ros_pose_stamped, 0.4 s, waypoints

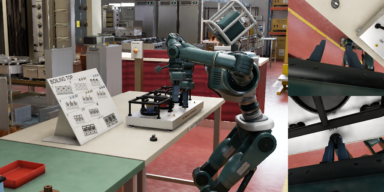R 285 -4 913, 0 0 -100, -44 -90 0, 10. L 384 362 1012, -1 0 -100, 0 -100 0, 53. Base. Camera 603 2192 1362, -4 -98 -18, -100 4 0
right_pose: {position: {x: 0.2851, y: -0.0044, z: 0.9133}, orientation: {x: 0.974, y: -0.225, z: 0.003, w: 0.001}}
right_gripper: {position: 0.0100}
left_pose: {position: {x: 0.3843, y: 0.3618, z: 1.0122}, orientation: {x: 1.000, y: 0.001, z: -0.003, w: 0.000}}
left_gripper: {position: 0.0526}
base: {forward: 0.0000, left: 0.0000, turn_left: 0.000}

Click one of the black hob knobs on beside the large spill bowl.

right_pose: {position: {x: 0.2856, y: -0.0049, z: 0.9026}, orientation: {x: 0.974, y: -0.225, z: 0.003, w: 0.001}}
right_gripper: {position: 0.0000}
base: {forward: 0.0000, left: 0.0002, turn_left: 0.000}
